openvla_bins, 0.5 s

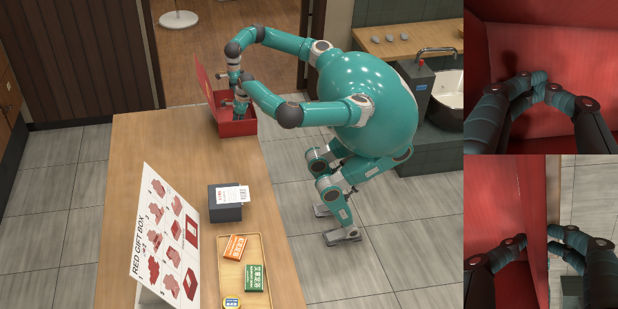R 16 -259 2112, 5 79 62, -12 -61 78, 21, tips 0 -24 145, 12 15 145, -12 15 144. L 13 -130 1991, -19 67 71, -10 -74 67, 0, tips 0 0 142, 12 0 144, -12 3 142. Base. Camera 1218, -4 -76 -65

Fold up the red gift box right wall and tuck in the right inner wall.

128 128 129 91 132 124 9 128 130 127 128 126 127 128 126 127 128 128 128 128 128 128 0 128 128 128 128 128 128 128 128 128 128 128 128
